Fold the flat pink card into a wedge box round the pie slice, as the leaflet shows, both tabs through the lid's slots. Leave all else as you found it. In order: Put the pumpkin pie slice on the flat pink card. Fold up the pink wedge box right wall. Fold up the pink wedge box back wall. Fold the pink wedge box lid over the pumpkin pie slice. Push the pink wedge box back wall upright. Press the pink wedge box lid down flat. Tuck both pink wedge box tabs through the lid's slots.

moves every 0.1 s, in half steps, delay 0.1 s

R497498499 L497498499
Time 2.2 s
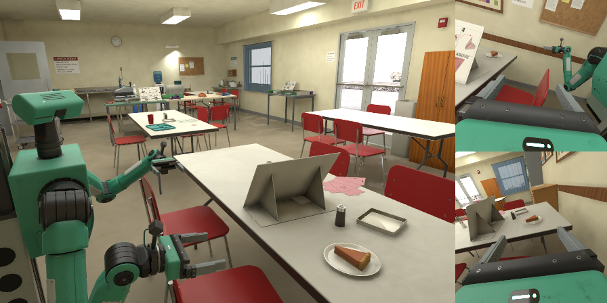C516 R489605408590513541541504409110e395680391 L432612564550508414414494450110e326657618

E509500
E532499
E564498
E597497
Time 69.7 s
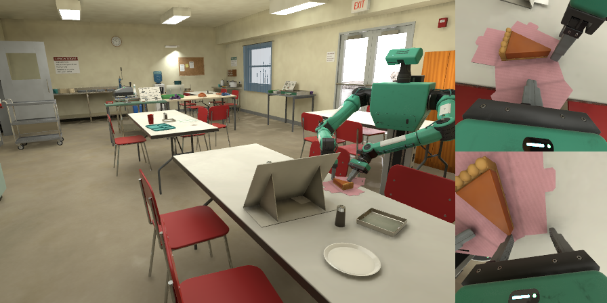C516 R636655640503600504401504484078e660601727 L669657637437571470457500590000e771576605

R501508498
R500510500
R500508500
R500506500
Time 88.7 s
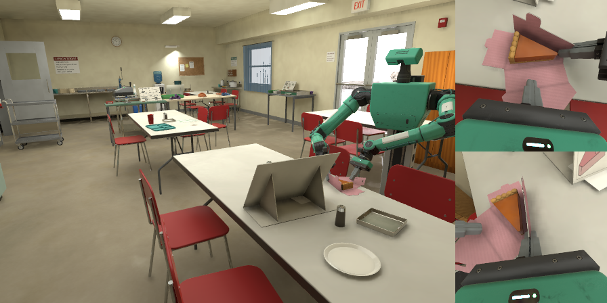C516 R641654639508571430401500489001e662620767 L672652630448581475458501591000e773565601

L520484438516504464500
L515492437516504464500
L508502437516502464500
L503510438516502464500
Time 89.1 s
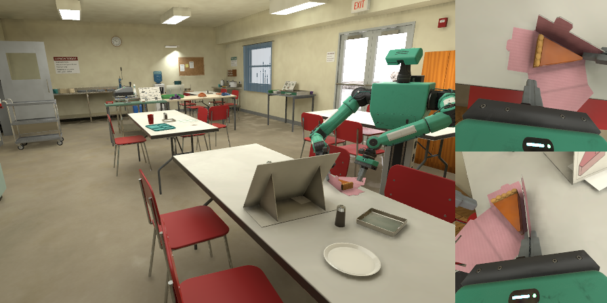C516 R641654639508571430401500489001e662620767 L676650615471595486460502592000e772558601

L497518439514502466500
L493524438514502466500
L491522447514504470500
L495518459511504478500
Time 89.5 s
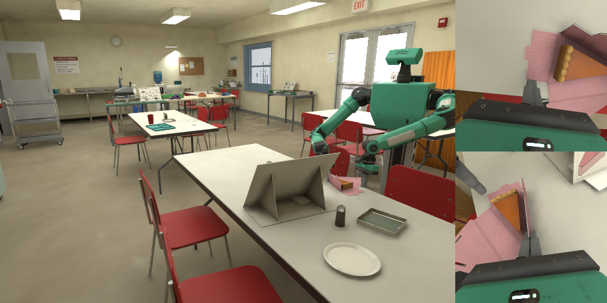C516 R641654639508571430401500489001e662620767 L674655600499600499462501593000e762566609

L499510477504502488500
hold
hold
hold
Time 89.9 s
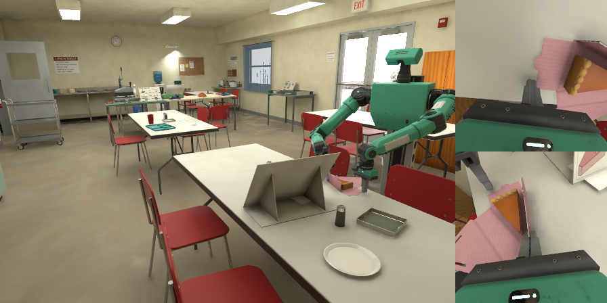C516 R641654639508571430401500489001e662620767 L674656598505600501463501593000e758569613

hold
L503502500500498500500
L504508501
L506510502499498502500
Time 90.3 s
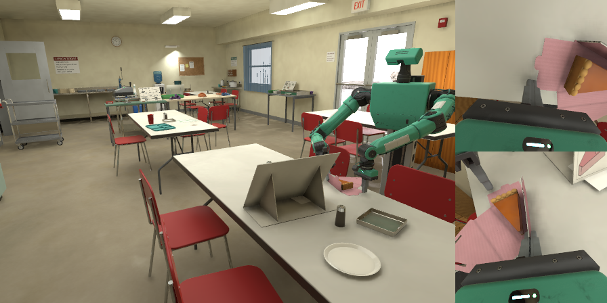C516 R641654639508571430401500489001e662620767 L674657598505600500462501593000e758569613

L507508500
L506506499
L502506501
L502506501
